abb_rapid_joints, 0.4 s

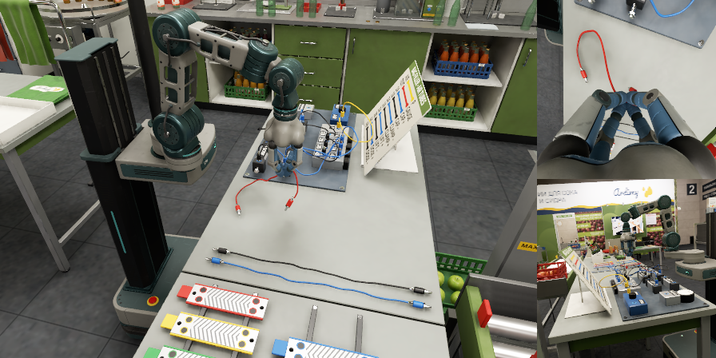R joints 55 -44 2 111 0 68 22, 467 -199 1004, -1 0 -100, 84 -55 -1, 2, tips 0 -10 159, 11 0 159, 0 10 159, -11 0 160. Torso joints 569. Base. Camera 572 -1043 1584, -14 80 -59, 99 17 -1
MoveAbsJ [55.2,-43.8,1.6,110.9,-0.2,68.1,21.8], vmax, fine, tool0;
g_MoveTo 1.6;
Set_thumb [0.0,-10.1,159.5];
Set_index [10.6,0.0,158.9];
Set_middle [0.0,10.4,158.9];
Set_ring [-11.2,0.0,159.6];
Set_torso [568.9];
Set_base [0.0,0.0,0.0];

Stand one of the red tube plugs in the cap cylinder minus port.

MoveAbsJ [49.8,-36.4,18.4,91.7,0.0,69.9,30.1], vmax, fine, tool0;
g_MoveTo 0.0;
Set_thumb [0.0,5.0,151.5];
Set_index [-9.0,0.0,147.7];
Set_middle [0.0,-9.4,147.5];
Set_ring [10.0,0.0,147.3];
